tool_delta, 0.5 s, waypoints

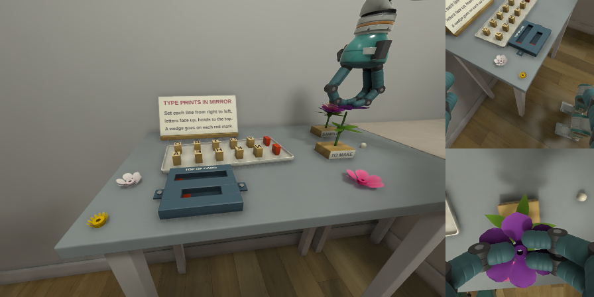R 304 82 400, -1 100 0, 100 1 6, 7, tips 0 -13 130, 12 10 130, -12 13 131. L -299 -33 84, 57 67 47, 58 7 -81, 126, tips 0 75 145, 12 -74 147, -12 -74 147. Base. Head -17 26. Camera 208, 0 44 90, 100 0 0

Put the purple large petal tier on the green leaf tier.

R500500517500500500496t500502499i500500499m500497499 L500500500 B500500500
